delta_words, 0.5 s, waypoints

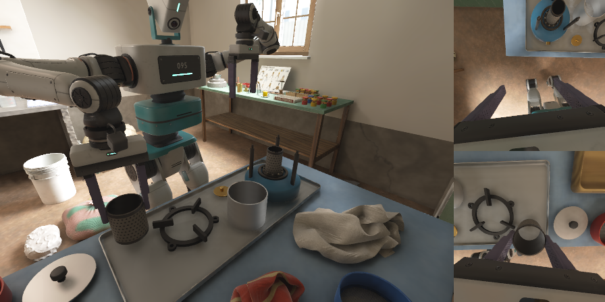R -231 327 380, 0 100 0, -86 0 -52, 77. L 64 143 846, 0 100 0, -63 0 -78, 128. Camera 422, 0 43 90, 100 0 0

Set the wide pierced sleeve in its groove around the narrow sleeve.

R right 55 up 79 away 33 tipaway 0 close 10 L right 0
